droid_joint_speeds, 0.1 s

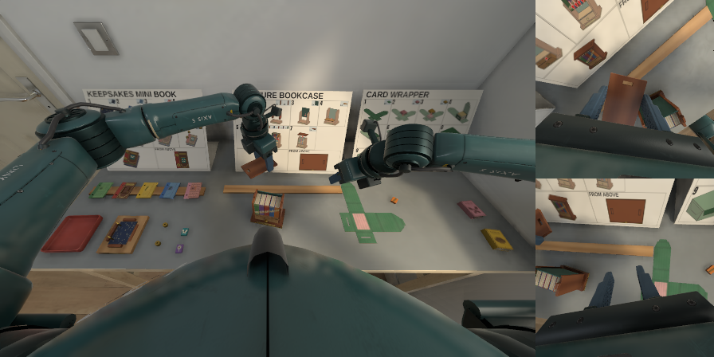R joints 93 63 -103 131 -119 65 59, 428 -204 165, 44 13 -89, 27 -96 0, 40. L joints 82 18 -88 82 -99 79 10, 517 13 142, 11 -13 -98, -82 -58 -1, 59. Torso joints 418. Base. Head 0 50. Camera 107 0 542, 65 0 -76, 0 -100 0

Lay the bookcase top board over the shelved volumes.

[0.00, 0.00, 0.00, 0.00, 0.00, 0.00, 0.00, 0.64, 0.08, -0.03, 0.00, 0.11, 0.11, 0.11, -0.52, 0.48, 0.000, 0.000, 0.000, 0.00, 0.00, 0.00]
